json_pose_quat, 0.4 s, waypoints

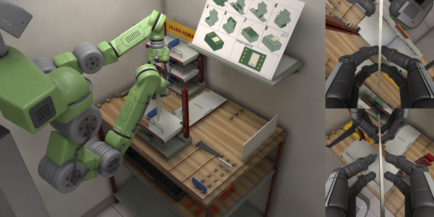R 534 -137 1191, 59 34 -73, 53 -84 4, 16, tips 18 -15 146, 18 17 146, -18 16 146, -18 -15 146. L 613 -89 1173, -21 -16 -96, -54 84 -2, 0, tips 19 7 146, 18 -7 146, -18 -7 146, -18 7 145. Base. Camera -357 -872 2062, 60 48 -64, 58 -81 -6
{"right": {"position": [0.534, -0.137, 1.191], "rotation": [0.083, -0.891, -0.266, -0.358], "gripper": 0.016, "thumb": [0.018, -0.015, 0.146], "index": [0.018, 0.017, 0.146], "middle": [-0.018, 0.016, 0.146], "ring": [-0.018, -0.015, 0.146]}, "left": {"position": [0.613, -0.089, 1.173], "rotation": [0.125, 0.277, -0.952, 0.046], "gripper": 0.000, "thumb": [0.019, 0.007, 0.146], "index": [0.018, -0.007, 0.146], "middle": [-0.018, -0.007, 0.146], "ring": [-0.018, 0.007, 0.145]}, "base": [0.000, 0.000, 0.000]}

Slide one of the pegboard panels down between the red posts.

{"right": {"position": [0.525, -0.136, 1.270], "rotation": [0.078, -0.895, -0.258, -0.356], "thumb": [0.018, -0.016, 0.146], "index": [0.018, 0.016, 0.147], "ring": [-0.018, -0.016, 0.146]}, "left": {"rotation": [0.126, 0.277, -0.952, 0.046], "thumb": [0.019, -0.019, 0.131], "index": [0.018, 0.029, 0.122], "middle": [-0.018, 0.027, 0.122], "ring": [-0.018, -0.027, 0.122]}}
